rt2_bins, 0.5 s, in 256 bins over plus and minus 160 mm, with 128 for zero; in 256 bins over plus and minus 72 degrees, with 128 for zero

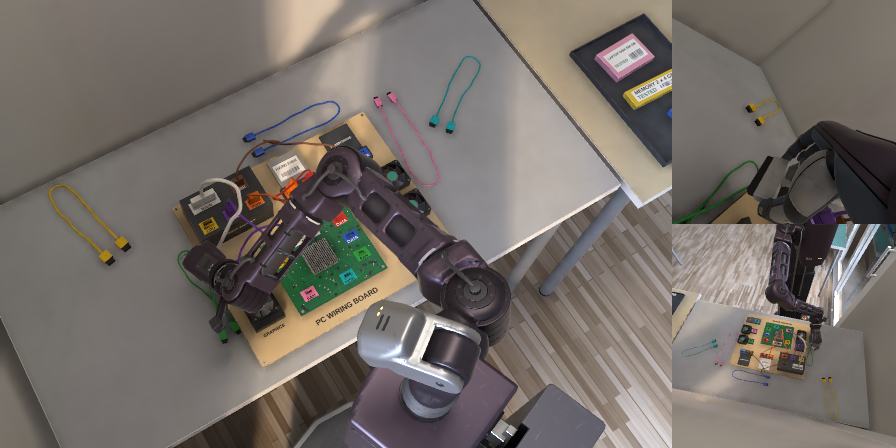R 531 -39 108, 22 -19 -96, 97 10 21, 30, tips 13 9 105, 12 66 105, 5 38 53, -8 35 47, -18 35 43. Base. Camera 33 258 1583, 23 -33 -92, -78 -63 3

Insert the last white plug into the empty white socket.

0 128 128 159 128 128 128 208 128 128 128 128 128 128 128 128 128 128 128 128 128 128 128 128 128 128
